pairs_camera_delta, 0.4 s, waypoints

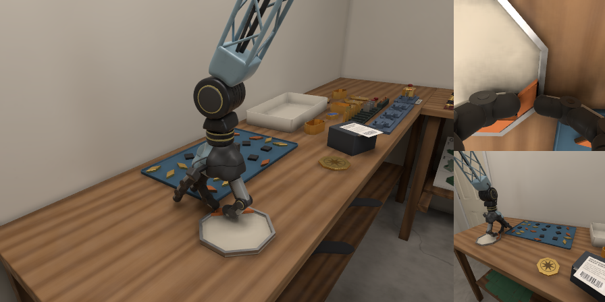R -16 139 747, -1 91 42, -78 -27 56, 13, tips 0 -22 158, 30 113 166, 0 15 160, -30 114 166. Camera 445, -2 -91 -41

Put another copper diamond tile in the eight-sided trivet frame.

position x=+0 y=-4 z=-1 rotation rx=+0.3 ry=-0.3 rz=+0.3 grip=+2 thumb thumb_x=+0 thumb_y=-1 thumb_z=+0 index index_x=+0 index_y=+1 index_z=-1 middle middle_x=+0 middle_y=+2 middle_z=+0 ring ring_x=+0 ring_y=+1 ring_z=+0
